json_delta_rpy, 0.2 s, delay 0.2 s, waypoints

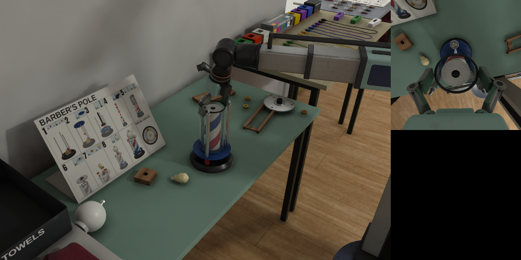R 290 -694 219, -5 -20 -98, -98 22 0, 93. Base. Camera 1225 -81 893, -67 -49 -56, -59 80 0

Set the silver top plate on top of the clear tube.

{"arm": {"position": {"x": -32.8, "y": 2.3, "z": 54.2}}, "base": {"forward": -0.2, "left": 0.0, "turn_left": 0.0}}
